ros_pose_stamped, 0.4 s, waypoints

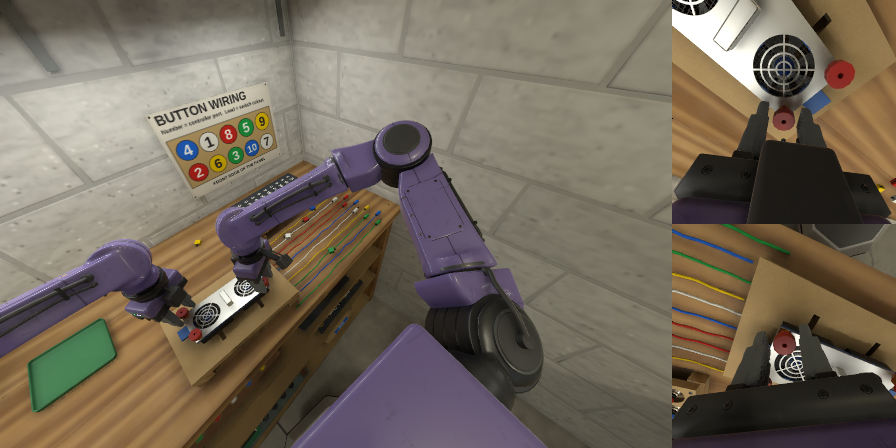R 466 -92 95, 0 0 -100, -68 74 0, 36. L 513 98 94, 0 0 -100, -67 74 0, 36. Base. Camera 112 -51 629, 53 -44 -72, -63 -77 0
right_pose: {position: {x: 0.4658, y: -0.0920, z: 0.0951}, orientation: {x: 0.362, y: -0.932, z: 0.000, w: 0.002}}
right_gripper: {position: 0.0357}
left_pose: {position: {x: 0.5132, y: 0.0980, z: 0.0941}, orientation: {x: -0.360, y: 0.933, z: -0.001, w: 0.000}}
left_gripper: {position: 0.0357}
base: {forward: 0.0000, left: 0.0000, turn_left: 0.000}

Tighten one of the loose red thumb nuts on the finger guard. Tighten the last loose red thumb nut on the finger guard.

right_pose: {position: {x: 0.4654, y: -0.0920, z: 0.0957}, orientation: {x: 0.764, y: -0.646, z: 0.000, w: 0.002}}
left_pose: {position: {x: 0.5127, y: 0.0983, z: 0.0946}, orientation: {x: -0.764, y: 0.646, z: -0.001, w: 0.001}}
base: {forward: 0.0000, left: 0.0000, turn_left: 0.001}
